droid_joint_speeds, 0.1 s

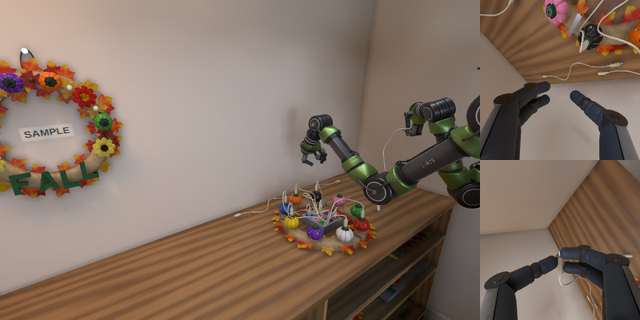R joints -40 17 144 -77 -93 -168, 462 -170 382, 48 -49 -73, -63 39 -67, 4, tips 0 -11 128, 12 9 129, -12 11 130. L joints 2 35 95 0 -100 -112, 696 157 233, 19 -59 -79, 55 73 -42, 30, tips 0 24 146, 12 -23 147, -12 -23 147. Torso joints 612. Base. Camera -89 1071 630, 81 -50 -31, -53 -85 -3

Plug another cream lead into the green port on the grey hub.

[0.06, 0.17, 0.01, -0.39, 0.47, 0.01, 1.00, 0.000, 0.000, 0.000, 0.000, 0.000, 0.000, 0.000, 0.000, 0.000, 0.13, -0.18, 0.14, 0.36, 0.22, 0.40, 0.76, 0.000, 0.000, 0.000, 0.000, 0.000, 0.000, 0.000, 0.000, 0.000, 0.000, 0.000, 0.000, 0.00]
